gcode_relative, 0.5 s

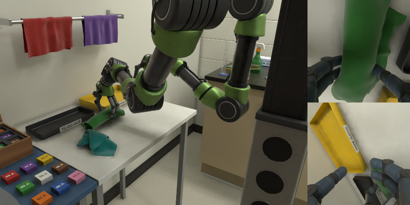R 588 -273 171, 57 0 -82, -77 34 -54, 39, tips 0 -29 146, 12 28 146, -12 28 147. L 640 -99 50, -2 0 -100, 100 8 -2, 46, tips 0 31 145, 12 -32 146, -12 -32 146. Base. Camera -165 709 549, 52 -77 -37, -83 -56 2

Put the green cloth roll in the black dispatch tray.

T1 G91 G1 X0.0 Y0.3 Z0.1 A0.0 B0.0 C0.0 S39.4
T2 G91 G1 X0.0 Y0.0 Z0.0 A0.0 B0.0 C0.0 S30.8
M100 (base) 11.3 17.4 0.0
